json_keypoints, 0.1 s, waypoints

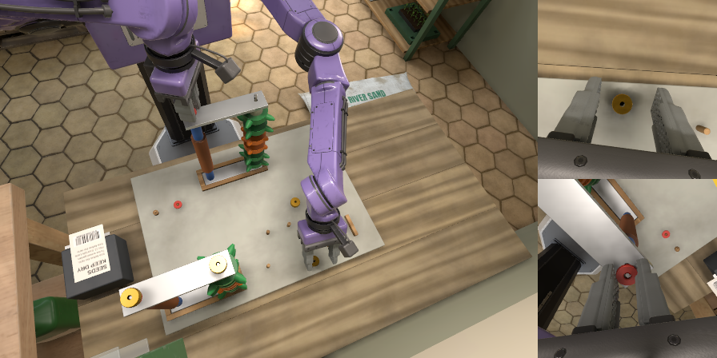R 426 -33 330, 0 0 -100, 83 -56 0, 21. L 759 125 89, 49 -9 -87, -17 -99 0, 51. Base. Camera 785 -66 786, -34 22 -91, 42 91 6
{"right": {"points": [425.7, -32.5, 449.7, 409.1, -21.4, 329.6, 442.8, -43.9, 329.7]}, "left": {"points": [699.3, 135.0, 193.3, 752.5, 89.5, 89.5, 764.7, 159.5, 89.4]}, "base": [0.0, 0.0, 0.000]}

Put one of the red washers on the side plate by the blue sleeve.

{"right": {"points": [425.8, -32.6, 435.7, 417.5, -27.0, 315.7, 434.4, -38.4, 315.7]}, "left": {"points": [699.4, 135.2, 193.1, 752.5, 89.4, 89.4, 764.9, 159.4, 89.3]}, "base": [0.7, 0.0, 0.000]}
